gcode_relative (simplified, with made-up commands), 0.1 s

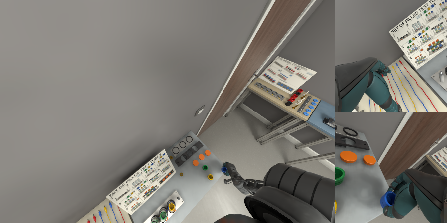R 31 -480 47, -1 0 -100, 66 -75 0, 33, tips 15 23 124, 23 71 126, 6 71 125, -10 40 62. L 82 367 243, 0 0 -100, -100 2 0, 96, tips 15 12 123, 21 -106 124, 4 -106 125, -13 -107 122. Base. Camera 217 -43 1057, 45 -34 -83, -60 -80 0

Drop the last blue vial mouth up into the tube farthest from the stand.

T1 G91 G1 X3.3 Y21.7 Z8.2 A0.0 B0.0 C2.1 S18.3
T1 M100 (ring) 0.0 0.0 -1.7
